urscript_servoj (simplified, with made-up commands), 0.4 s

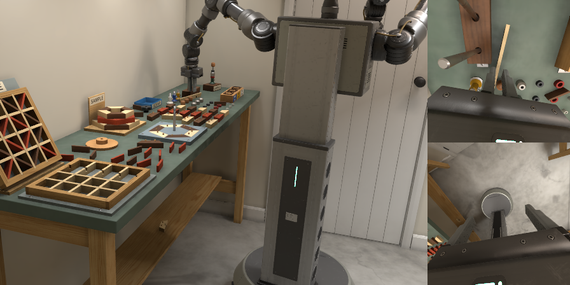R joints 134 21 -99 129 -67 36 -158, 368 -121 303, 0 0 -100, 0 -100 0, 110. L joints -46 128 -50 87 20 24 -58, 316 739 54, 13 0 -99, -3 -100 0, 15. Torso joints 773. Base. Camera -1719 -402 505, 86 42 -30, 45 -89 5
right: servoj([2.3397, 0.3625, -1.7309, 2.2543, -1.1771, 0.6259, -2.7520])
right: rq_move(0)
left: servoj([-0.8008, 2.2377, -0.8647, 1.5242, 0.3457, 0.4257, -1.0176])
left: rq_move(221)
set_torso([0.773])
set_base([0.000, 0.000, 0.0000])

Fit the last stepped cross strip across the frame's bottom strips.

left: servoj([-0.8179, 2.2287, -0.8467, 1.5180, 0.3410, 0.4184, -1.0183])
